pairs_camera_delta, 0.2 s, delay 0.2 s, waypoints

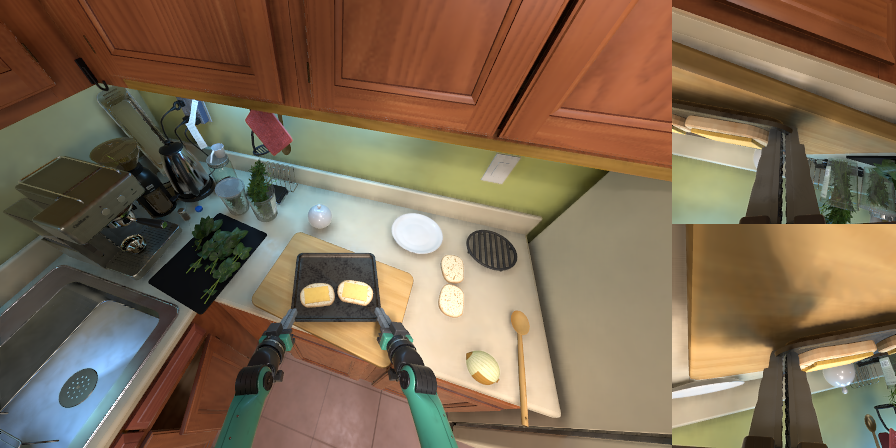R 135 273 759, -17 -27 95, -96 -18 -22, 2. L -135 275 757, 17 -26 95, -96 17 21, 2. Base. Head 0 52. Camera 1727, 0 -61 -79

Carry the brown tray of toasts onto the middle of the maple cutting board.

R: position x=+0 y=+2 z=+3 rotation rx=+0.5 ry=+0.7 rz=+0.2 grip=-2 | L: position x=+0 y=+1 z=+4 rotation rx=+0.4 ry=-0.3 rz=+0.0 grip=-2 | base forward=+0 left=-1 turn_left=+0.0
